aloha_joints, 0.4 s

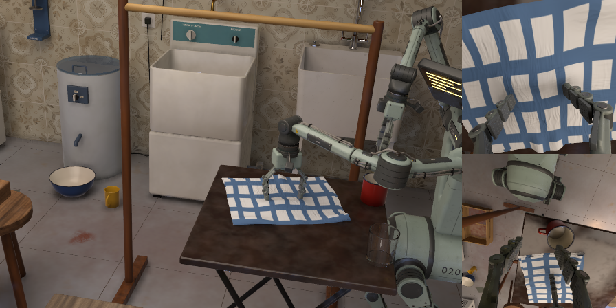R joints 153 2 -112 104 -33 68 -102, 355 106 942, 10 0 -99, 0 100 0, 70. L joints 97 40 -92 76 95 -94 -33, 643 237 788, 0 -1 -100, 93 36 -1, 100. Torso joints 219. Camera 584 1843 1664, 13 -90 -42, -98 -17 6
[1.686, 0.692, -1.601, 1.321, 1.656, -1.633, -0.573, 0.86, 2.674, 0.030, -1.950, 1.808, -0.584, 1.193, -1.776, 0.60, 0.219]

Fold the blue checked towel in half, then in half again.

[1.678, 0.701, -1.599, 1.292, 1.642, -1.628, -0.410, 0.85, 2.672, 0.030, -1.951, 1.805, -0.584, 1.195, -1.777, 0.60, 0.219]
